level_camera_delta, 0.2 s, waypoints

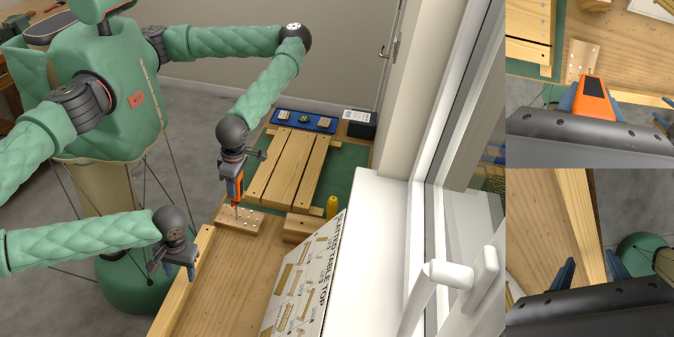R -201 930 665, 0 100 0, -96 0 27, 57. L -54 826 899, 2 100 0, -32 0 -95, 42. Base. Camera 1009, 0 64 77, 100 0 0

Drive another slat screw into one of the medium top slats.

R500500500500500500500 L500493500500500500490 B500500500
